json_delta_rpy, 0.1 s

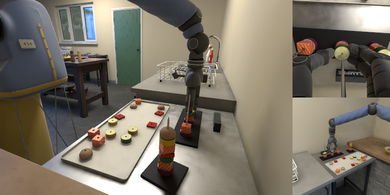R 950 -46 77, 0 1 -100, 13 99 0, 30, tips 0 -27 176, 15 25 178, -15 25 178. Camera 917 -664 340, -24 91 -34, 97 25 1

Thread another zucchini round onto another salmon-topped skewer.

{"arm": {"grip": 0.10}}
